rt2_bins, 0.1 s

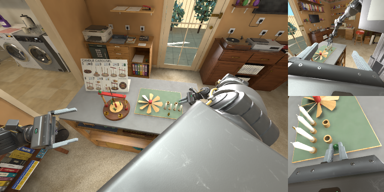R 330 -646 26, 56 49 -67, 66 -75 0, 17. L 427 53 369, -37 -93 -7, -88 37 -29, 110. Base. Head -39 50. Camera 110 -49 756, 50 -41 -76, -64 -77 0

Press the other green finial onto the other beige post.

0 129 129 134 128 128 128 255 128 128 128 128 128 128 0 128 128 128 128 128
